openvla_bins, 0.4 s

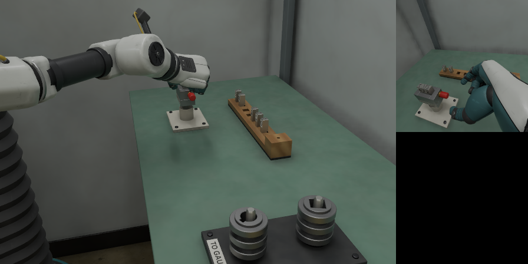R -23 -118 898, -9 31 95, 96 -22 16, 33, tips 15 14 124, 15 80 125, 6 43 75, -10 40 66, -22 39 59. Base. Camera 452, -4 -89 -45

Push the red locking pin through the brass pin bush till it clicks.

done
